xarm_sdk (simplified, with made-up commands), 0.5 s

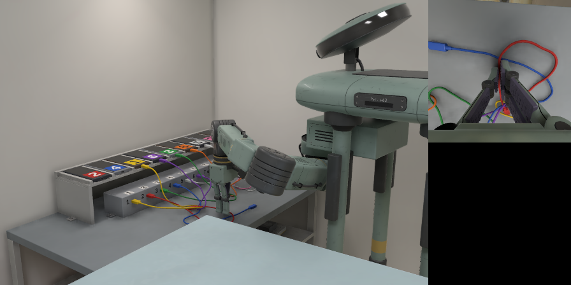R 477 160 26, 1 0 -100, -15 99 0, 2. Base. Camera -457 1178 570, 67 -70 -23, -73 -69 -2
arm.set_servo_cartesian([477.3, 160.1, 25.9, 180.0, 0.4, -171.1])
arm.set_gripper_position(16)
base.move(0.0, 0.0, 0.0)

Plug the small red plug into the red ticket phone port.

arm.set_servo_cartesian([451.1, 159.1, 27.0, 179.9, 0.0, -174.3])
arm.set_gripper_position(0)
